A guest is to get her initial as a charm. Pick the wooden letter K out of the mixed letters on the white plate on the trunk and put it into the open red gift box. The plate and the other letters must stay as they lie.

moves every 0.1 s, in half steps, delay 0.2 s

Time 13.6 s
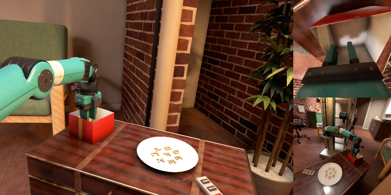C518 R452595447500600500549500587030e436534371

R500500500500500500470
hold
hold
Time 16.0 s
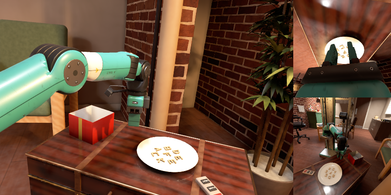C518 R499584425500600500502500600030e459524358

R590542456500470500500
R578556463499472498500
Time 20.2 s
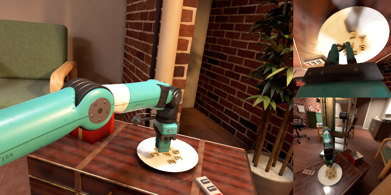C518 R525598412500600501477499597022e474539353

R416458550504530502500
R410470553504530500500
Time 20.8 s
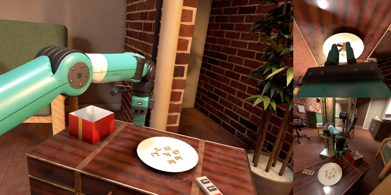C518 R501583427501600505509495599022e461525358

R404500557503530501500
R409502554504528502500
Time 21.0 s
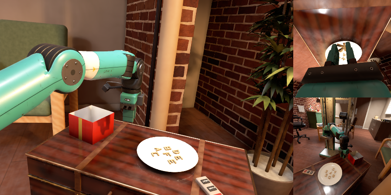C518 R492583432500600506519494598022e456524360

R408500557505528502500
R411500555505528502500
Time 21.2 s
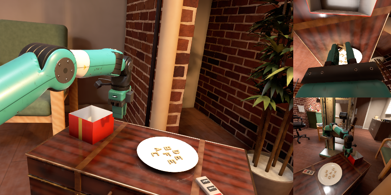C518 R482583438501600507530493595022e451525363

R424500545503522501500
R446500531501514502500
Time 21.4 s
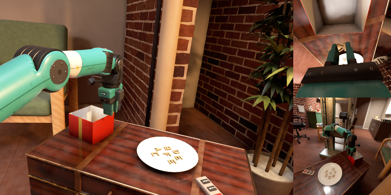C518 R472583444501600509539491592022e446527366

R465500520
R480500514500502500500
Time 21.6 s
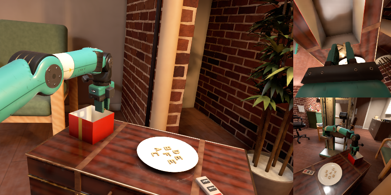C518 R464583449502600510547491588022e442531369

hold
R495500503
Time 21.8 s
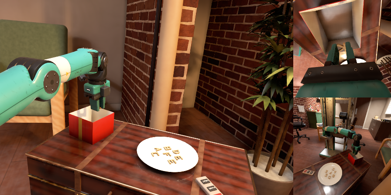C518 R460583451502600510550491586022e440535371

hold
hold
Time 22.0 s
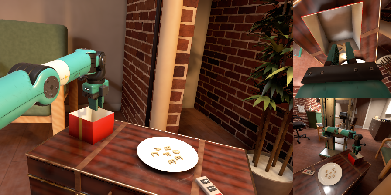C518 R459583452502600510550491586022e439538372

hold
R500528500502500499500
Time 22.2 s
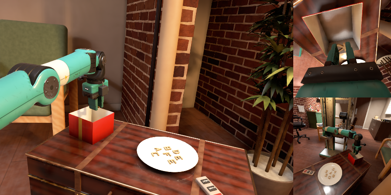C518 R459583452502600510550491586022e439538372

R503556501
R502576499
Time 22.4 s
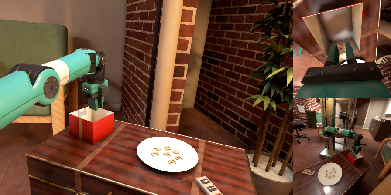C518 R459583452502599510550490586022e439538372

R503580501
R500584500
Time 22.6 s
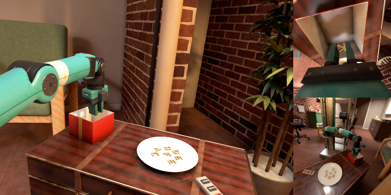C518 R459590452502599510550490586022e439536371

R500582500
R498564501
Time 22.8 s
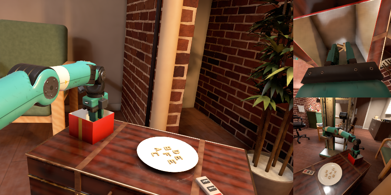C518 R459598452502599510550490586022e439538372

R500544500
R500522500
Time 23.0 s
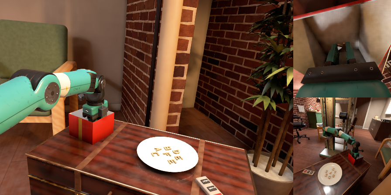C518 R459607452502599510550490586022e439542372

R500514500
R500508500
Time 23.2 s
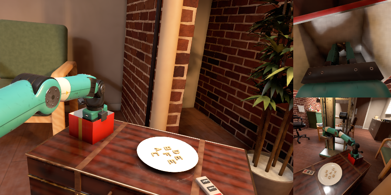C518 R459610452502599510550490586022e439545373

hold
R500500500
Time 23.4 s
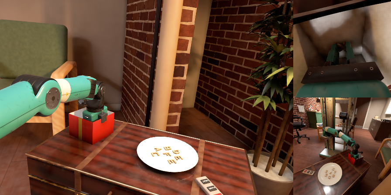C518 R459611452502599510550490586022e439545373

hold
R500500500500502500517
R500500500
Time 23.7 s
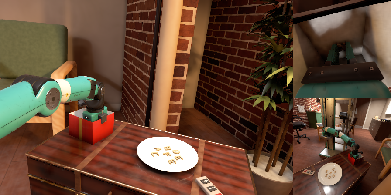C518 R459612452502599510550490586022e439546373

R500500500500500500500
hold
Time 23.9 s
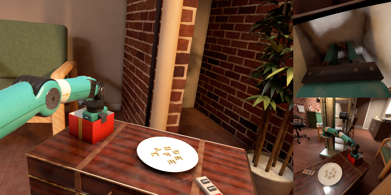C518 R459612452502599510550490586039e439546373

R500496500
R500484500
R500468500
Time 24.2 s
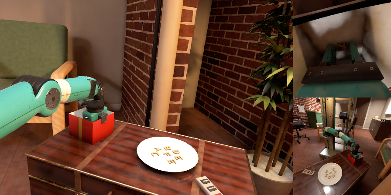C518 R459612452502599510550490586039e439546373

R500446500
R500428500
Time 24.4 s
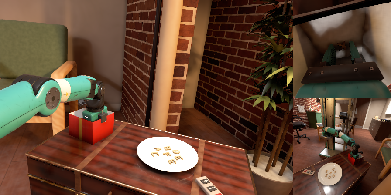C518 R459611452502599510550490586039e439545373

R500414500
R500406500500500500540
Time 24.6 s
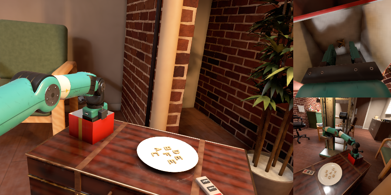C518 R459606452502599510550490586039e439542372

R503404498500500500540
R506406494500500500540
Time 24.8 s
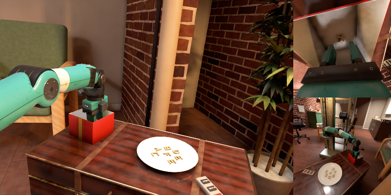C518 R459599452502599511550490586039e439539372

R514408485500500500527
R522414478
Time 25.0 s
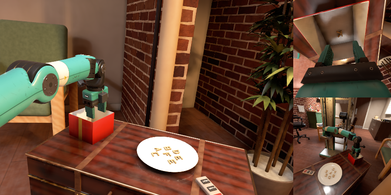C518 R459587452502599511550489586067e439536371

R528432477
R526454481
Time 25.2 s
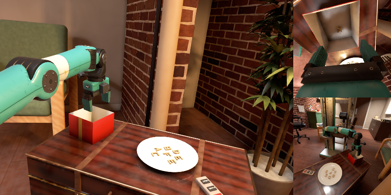C518 R460580452503599511550489586093e439533370

R515478489
hold
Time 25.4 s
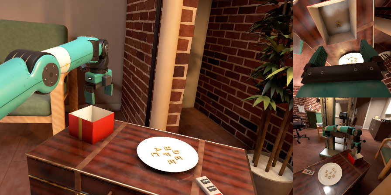C518 R463570448503599511550489586094e441529368

hold
hold
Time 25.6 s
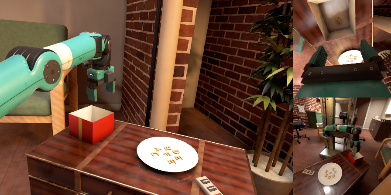C518 R465567447503599511550489586094e442528367

hold
hold
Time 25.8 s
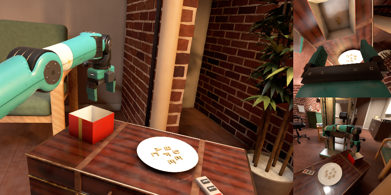C518 R465567447502599511550490586094e442528368

hold
hold
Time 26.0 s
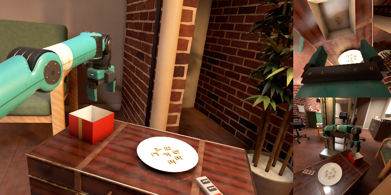C518 R465567447502599511550490586094e442528368

hold
hold
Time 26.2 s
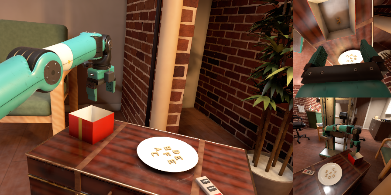C518 R465567447502599511550489586094e442528368

hold
hold
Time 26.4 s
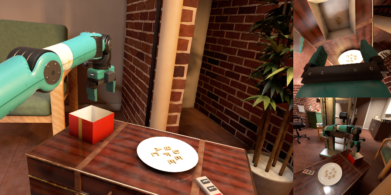C518 R465567447502599511550489586094e442528368

done
